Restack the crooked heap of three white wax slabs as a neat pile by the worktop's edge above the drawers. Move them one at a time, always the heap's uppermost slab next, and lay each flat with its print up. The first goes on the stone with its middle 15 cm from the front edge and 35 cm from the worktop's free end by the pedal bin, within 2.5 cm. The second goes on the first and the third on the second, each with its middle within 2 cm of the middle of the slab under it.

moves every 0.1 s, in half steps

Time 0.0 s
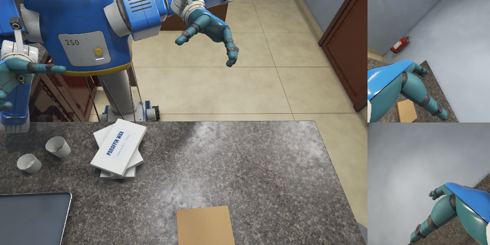C557 R434573317592483464461472412096t515488623i521606624m504606625e353658354 L514578347470497405406487530096t515512623i521394624m504394625e539604469

R496498502 L498496502
Lt500501499i500498499
Lt500508497i500491496m500495498
R498496502 Lt499515492i500485491m500486492
L496498502t500520488i500478485m500483489
Lt499517487m500485488
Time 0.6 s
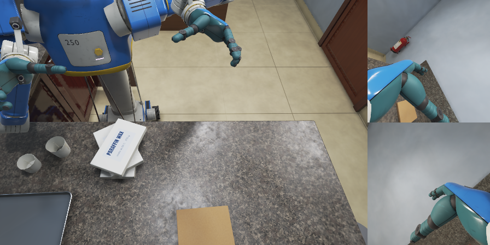C557 R434573317592483464461472412096t515488623i521606624m504606625e353658354 L514578347470497405406486530096t515526617i521381618m504382619e539604469

Lt500511490i500489490m500491492
Li500495494m500492493
hold
hold
L492502502504506498500
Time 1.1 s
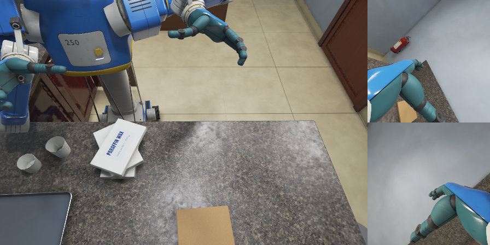C557 R434573317592483464461472412096t515488623i521606624m504606625e353658354 L514578347470497405406486530096t515536607i521371607m504370608e539604469

L486510501510518496500e498516506
L476522497518532491500e498522512
L468530495523544487500
L462534496527552483500
L460534494527554479500
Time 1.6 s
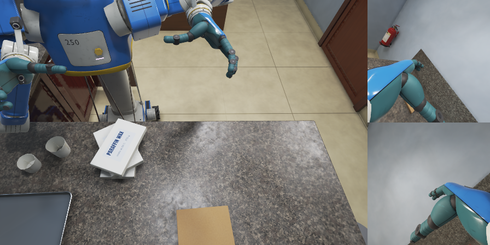C557 R434573317592483464461472412096t515488623i521606624m504606625e353657354 L508584346446514417416487552096t515536607i521371607m504370608e538606471

L458536494525556477500e503484486
L456536492523556475500e511492470
L456538492521556473500e512488461
L454538490519556469500
L454538492515556469500
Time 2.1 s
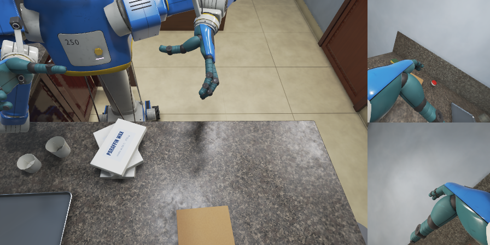C557 R434573317592483464461472412096t515488623i521606624m504606625e353657354 L498595345422540453444489582096t515536607i521371607m504370608e540602465

L452538492513556467500
L452540492511556468500
L452540492509556466500
L452540492505554466500
L452540492501554464500
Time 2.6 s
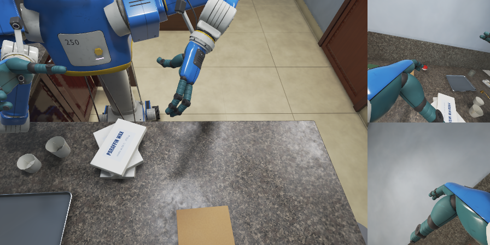C557 R434573317592483464461472412096t515488623i521606624m504606625e353657354 L487606344424564494484491598096t515536607i521371607m504370608e540589451

L452542492499554466500
L452542494497554466500e471432433
L450544494493554466500e471446433
L450544496489556466500
L452544496487556469500
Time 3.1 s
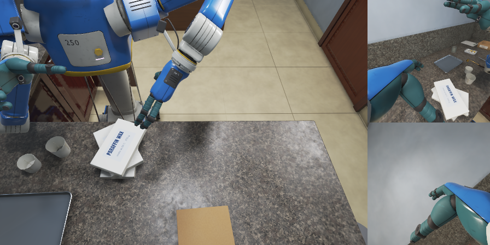C557 R434573317592483464461472412096t515488623i521606624m504606625e353657354 L476618343448583520527493596096t515536607i521371607m504370608e533574435

L452546498485556469500
L452546498481554471500
L452546500479554473500
L454548502477554475500
L456550502475554477500
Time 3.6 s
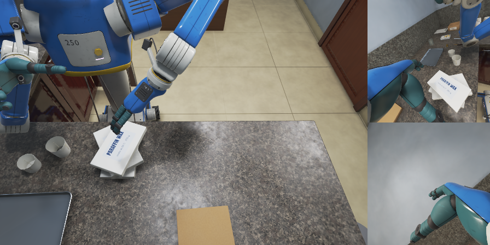C557 R434573317592483464461472412096t515488623i521606624m504606625e353657354 L467630342480595523566495575096t515536607i521371607m504370608e527568422

L460550502473554479500
L460550504471554481500
L462550504471554485500
L462552504469554487500
L464554505468556489500
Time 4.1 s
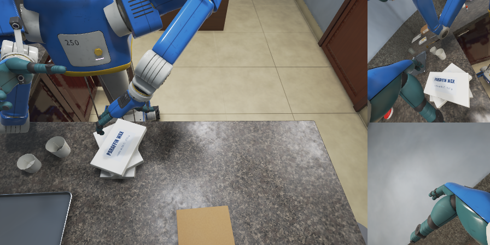C557 R434573317592483464461472412096t515488623i521606624m504606625e353657354 L459643342501600504592497540096t515536607i521371607m504370608e523569412

L466556505466556491500
L470556507466554495500
L474556505466554499500e501526476
L476558505466554501500e495518474
L478558505466554503500e485508471
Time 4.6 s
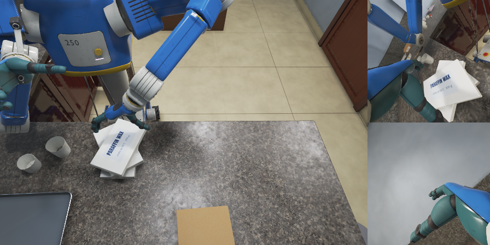C557 R434573317592483464461472412096t515488623i521606624m504606625e353657354 L452657341500597475600499496096t515536607i521371607m504370608e523574406

L480552505470550505500e483504471
L484542505474542507500e483504475
L490526502482528505500e489502482
hold
L498500502
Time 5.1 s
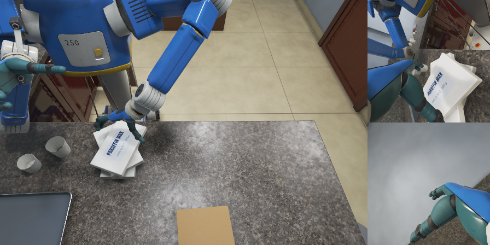C557 R434573317592483464461472412096t515488623i521606624m504606625e353657354 L448666341487591460594499467096t515536607i521371607m504370608e519574401

hold
hold
hold
hold
hold
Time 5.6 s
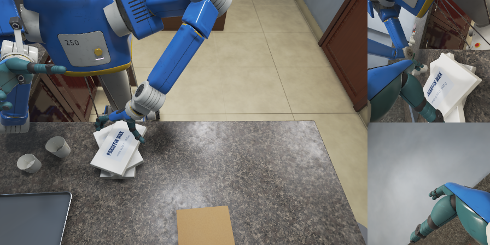C557 R434573317592483464461472412096t515488623i521606624m504606625e353657354 L448667341487591460594499467096t515536607i521371607m504370608e520575401

L498496502
hold
hold
hold
hold
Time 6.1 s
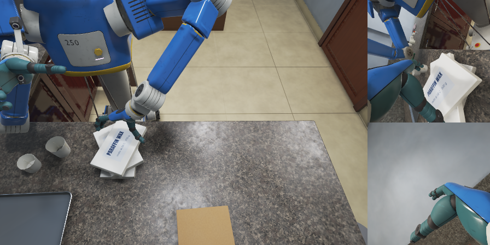C557 R434573317592483464461472412096t515488623i521606624m504606625e353657354 L448666341487591460594499467096t515536607i521371607m504370608e519574401

L504494500500500498500
L516490499498498496500
L530484497498496494500
L544478496496494494500
L556472494496492492500
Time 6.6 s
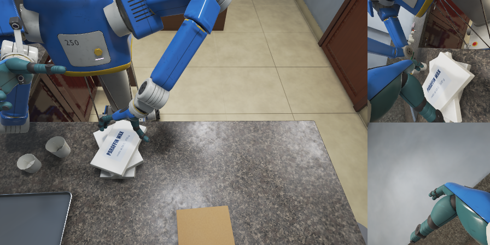C557 R434573317592483464461472412096t515488623i521606624m504606625e353657354 L454664341490590458595496469096t515536607i521371607m504370608e521573405

L566468493494490490500e514478543
L574462495494486488500e512476550
L580458497492486488500e516478557
L588456500494484490500e523486565
L590454506494482492500e525492569
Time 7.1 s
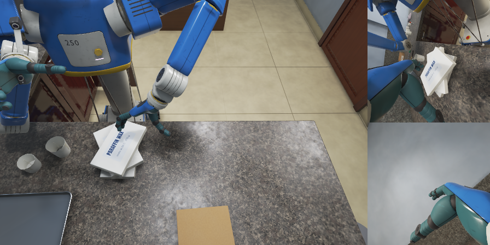C557 R434573317592483464461472412096t515488623i521606624m504606625e353657354 L472656339502588453597487480096t515536607i521371607m504370608e525568418

L591456512494480494500e527500575
L587458516494480496500e527510577
L581464521494482498500e529522575
L571472523496482500500e529532569
L559480524496484504500e531544563
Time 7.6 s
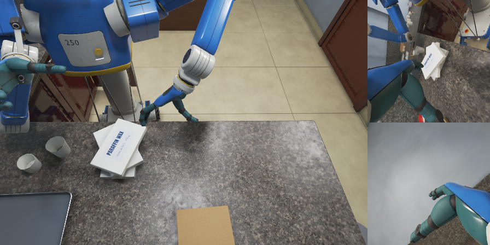C557 R434573318592483464461472412096t515488623i521606624m504606625e353657354 L493647343511586449599485495096t515536607i521371607m504370608e533572436

L545490524498486508500e530556553
L529498521500488510500e532566543
L513508515500492512500e529572527
L496516510502498512500e526576511
L478520505502502512500e524582499
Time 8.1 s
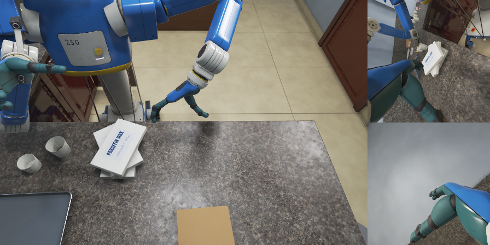C557 R434573318592483464461472412096t515488623i521606624m504606625e353657354 L500648346507586450600494503096t515536607i521371607m504370608e540589446

L462520500504506512500e521584485
L450522496504510512500
L438520491504514510500
L429520489504516508500
L423516487504518506500e501560436
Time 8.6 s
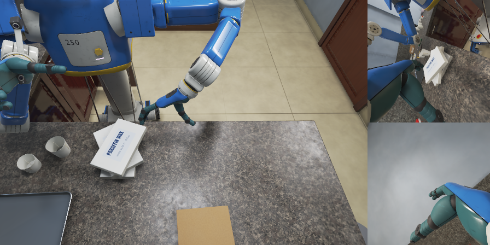C557 R434573317592483464461472412096t515488623i521606624m504606625e353657354 L488654345495588453600503495096t515536607i521371607m504370608e544608438

L421514489504520504500e497552436
L420510491504520500500e493540430
L422508493504520498500e491536432
L428504495502520498500e487530434
L436502497502518496500e485520439
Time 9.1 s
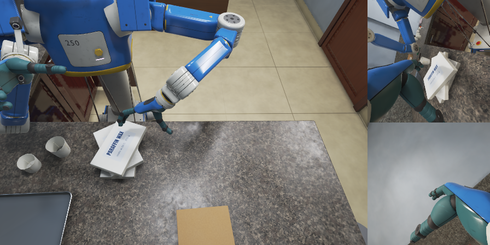C557 R434573317592483464461472412096t515488623i521606624m504606625e353658354 L469657343487590458598504478096t515536607i521371607m504370608e542618422

L444500500502516496500e486514447
L452500502500514496500e486512455
L462498502500510496500e489510464
L472498501500508496500e491506472
L482498501e493500480
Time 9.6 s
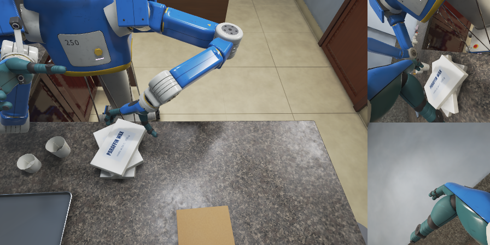C557 R434573317592483464461472412096t515488623i521606624m504606625e353657354 L459658342486591460595500468096t515536607i521371607m504370608e539620412

Le498500492
hold
hold
hold
hold
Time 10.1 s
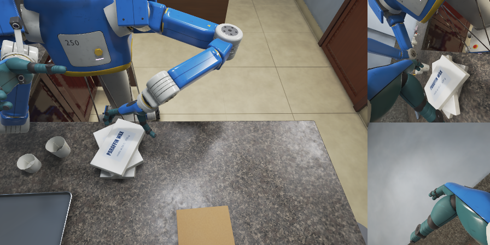C557 R434573317592483464461472412096t515488623i521606624m504606625e353657354 L458658342486591460595500467096t515536607i521371607m504370608e539620412

hold
L498496504
hold
hold
L496496502
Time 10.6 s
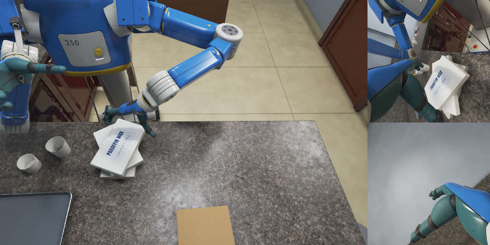C557 R434573317592483464461472412096t515488623i521606624m504606625e353657354 L458658343486591460595500467096t515536607i521371607m504370608e539620412

hold
hold
L486508497
L472520491
L455534484
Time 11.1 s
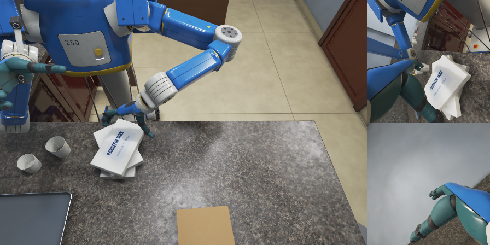C557 R434573318592483464461472412096t515488623i521606624m504606625e353657354 L456660342486591460595500467096t515536607i521371607m504370608e538621410

L447546480
L453558482
L468564489t500496503i500505504m500505504
L482556497t500495504
L492542500i500504504m500505504
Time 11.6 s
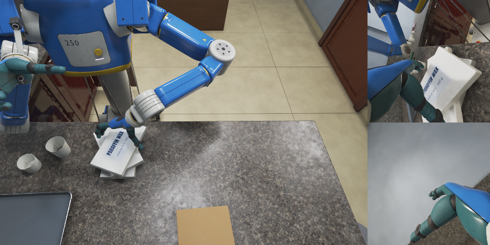C557 R434573317592483464461472412096t515488623i521606624m504606625e353657354 L447673338486591460595500467096t515534609i521374610m504373611e534631403

L498522502t500497503i500504503m500504504
Lt500498503i500504504m500504504
Lt500497503i500505504m500504504
Lt500497502i500504504m500505504
Lt500497502i500501501m500506504
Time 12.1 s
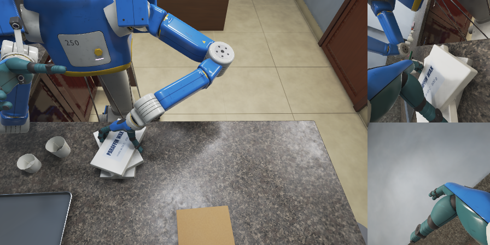C557 R434573317592483464461472412096t515488623i521606624m504606625e353657354 L447676338486591460595500467096t515529614i521379615m504379617e533632403

Lt500497502m500506504
Lt500497502m500503502
Lt500497502m500500499
Lt500497502m500500499
Lt500496502
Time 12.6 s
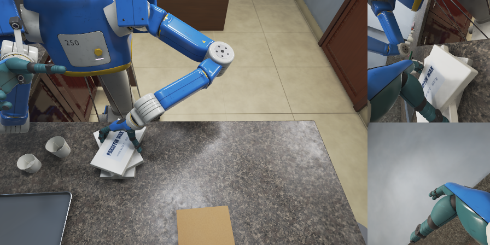C557 R434573317592483464461472412096t515488623i521606624m504606625e353657354 L447676338486591460595500467096t515524617i521379615m504381618e533632403

hold
Lt501497501i500501500
hold
hold
hold
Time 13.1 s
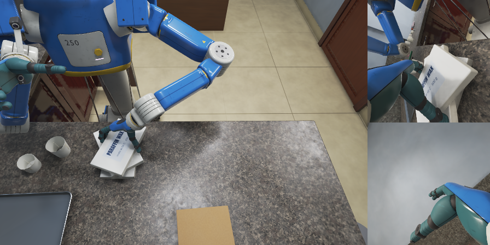C557 R434573317592483464461472412096t515488623i521606624m504606625e353657354 L447676338486591460595500467096t516521618i521379614m504381618e533632403

Lt500497501i500505503m500504501
Lt500486504i500512505m500508502
Lt500475506i500518507m500511503
Lt501475506i500518506m500511503
Lt501476505
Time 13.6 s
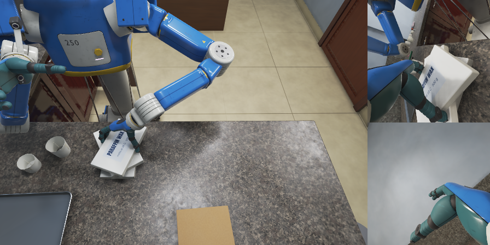C557 R434573318592483464461472412096t515488623i521606624m504606625e353657354 L446676338486591460595500467096t516515620i521384617m504384619e533632403

Lm500511502
L500486500
L504464502
L524444501500498500500
L558434504500494500500t498476505
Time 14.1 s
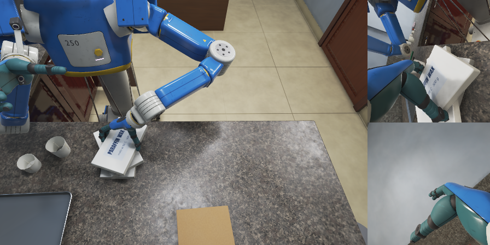C557 R434573317592483464461472412096t515488623i521606624m504606625e353657354 L448672338486591460595500468096t518515620i521385617m504385619e534630404

L592444504500490500500e534446557
L614464505500488500500
L624486505500488500500
L624498505500490500500
L624504503500490500500
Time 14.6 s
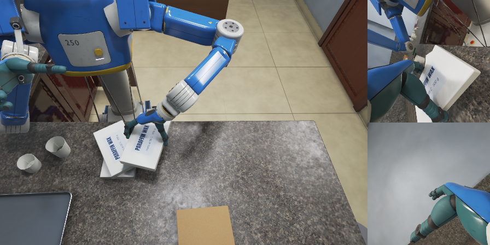C557 R434573317592483464461472412096t515488623i521606624m504606625e353657354 L475665338489591459597501476096t517515620i522385617m504385619e542620420

L624504503500488498500
L624506505500488498500e508474546
L624506505500488498500e505476536
L622506505500488498500t498475504m500509502e503484528
L622506503500488498500e503488518
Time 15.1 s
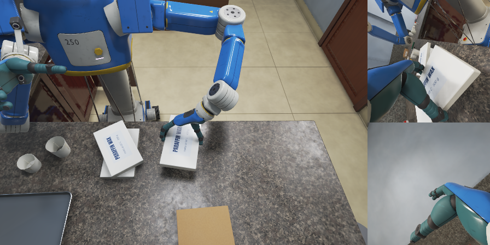C557 R434573317592483464461472412096t515488623i521606624m504606625e353657355 L505668339493591459599501485096t517515620i522385617m504385619e544614431

L624504503498488498500
L622506503500490500500
L624504505500490500500
L622508505500488500500
L622514505500488498500e497520478
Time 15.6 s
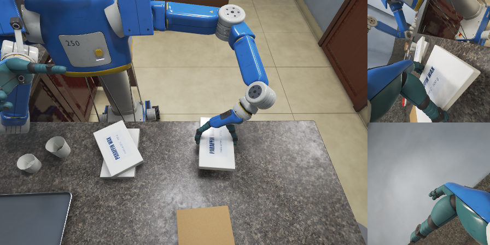C557 R434573317592483464461472412096t515488623i521606624m504606625e353658354 L536671339496591458600501494096t517515620i522385617m504385619e544616433

L618522503500488498500e495528466
L596532502500490498500e493528464
L562544503
L530538503500496498500
L508520502
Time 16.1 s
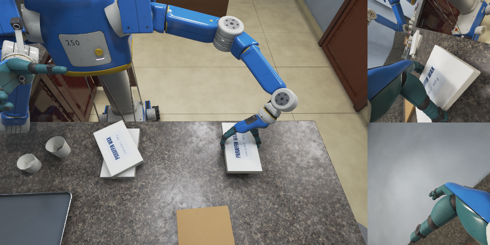C557 R435573317592483464461472412096t515488623i521606624m504606625e353658354 L557681339499591458600501500096t517515620i522385617m504385619e542622426

hold
hold
Lt497476504i499515505m500510502
hold
hold
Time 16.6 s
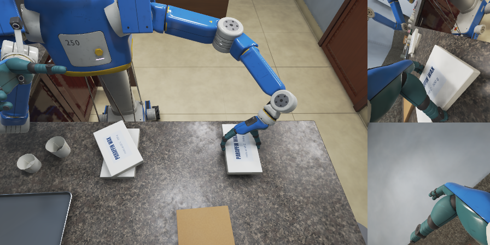C557 R434573317592483464461472412096t515488623i521606624m504606625e353658354 L557681339500591458600500501096t516515621i522385617m505385619e542623426

hold
L496490504
hold
hold
hold
